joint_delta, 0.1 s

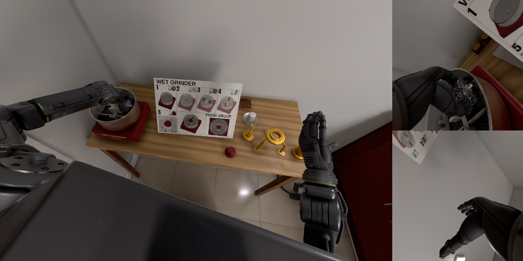R joints -29 12 0 140 -21 -4 -41, 429 -229 417, 88 -47 6, 41 82 40, 81, tips 13 -10 103, 18 89 104, 3 90 105, -11 90 102, -24 88 86. L joints 28 73 -54 87 36 -40 45, 488 517 184, -5 21 -98, -98 -22 0, 50, tips 13 -8 105, 20 -71 105, 5 -71 105, -8 -36 47, -18 -35 43. Torso joints 884. Base. Head 19 59. Camera 117 24 779, 49 16 -86, 32 -95 0

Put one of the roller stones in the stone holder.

Rt500500500i500500500r500500500 L497485496483484505498485t501469493i499515499m500516497r500500500l500500500 B500500500 E500499
